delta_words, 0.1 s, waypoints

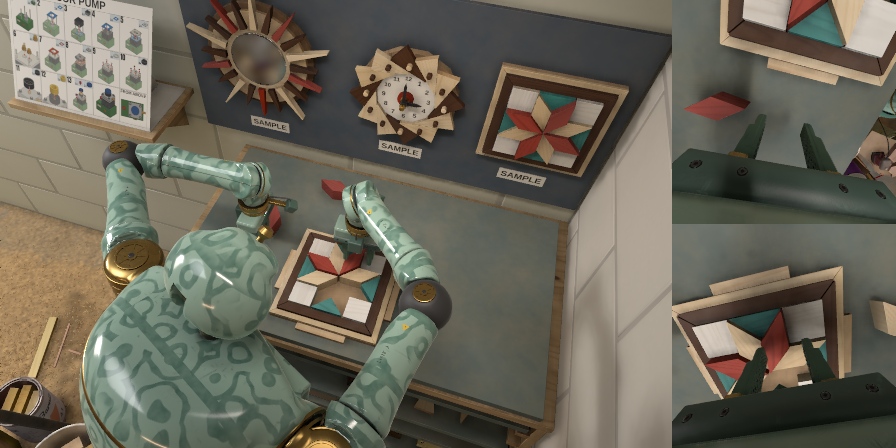R 62 1039 708, 0 100 0, 96 0 -29, 48. L -177 1024 754, 0 100 0, -31 0 -95, 47. Base. Camera 1136, 1 79 61, 100 -1 0

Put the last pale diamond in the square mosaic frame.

R right 79 up 2 near 32 ccw 7 open 3 L right 1 near 1 tipaway 0 B500500500
